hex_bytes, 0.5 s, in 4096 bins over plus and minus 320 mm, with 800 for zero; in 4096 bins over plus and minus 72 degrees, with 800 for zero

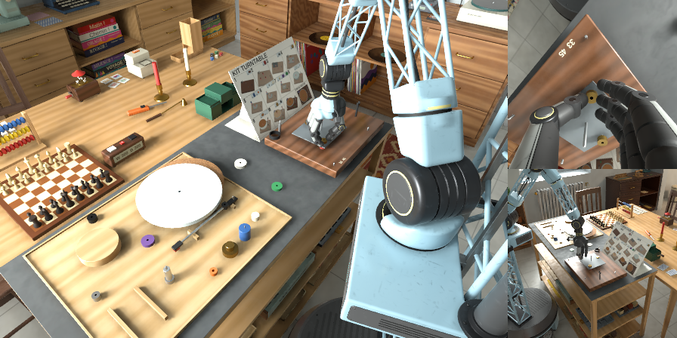R 249 791 1051, 0 100 4, -100 1 -9, 14, tips 0 -20 177, 30 16 178, 0 17 180, -30 17 179. Base. Camera 1709, -1 67 74, 100 1 0

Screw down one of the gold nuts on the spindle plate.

7F57FC8028037FEEBAFFF80080080080080080080080A7FD800800800800800800
